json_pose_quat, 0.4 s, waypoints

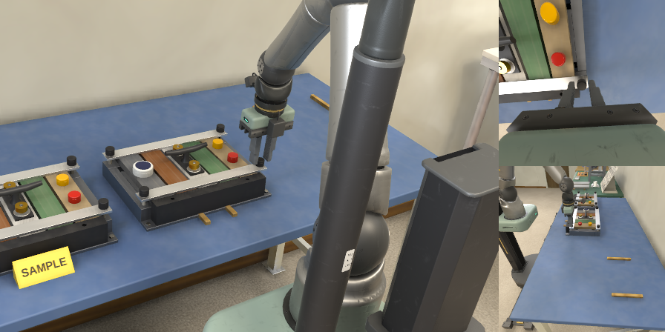R 476 -151 865, 5 -1 -100, 0 -100 1, 27. Base. Camera -492 622 1592, 68 -52 -52, -55 -83 11
{"arm": {"position": [0.476, -0.151, 0.865], "rotation": [0.003, 1.000, -0.002, 0.025], "gripper": 0.027}, "base": [0.000, 0.000, 0.000]}

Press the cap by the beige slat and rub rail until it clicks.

{"arm": {"position": [0.477, -0.151, 0.874], "rotation": [0.001, 1.000, -0.002, 0.002]}}
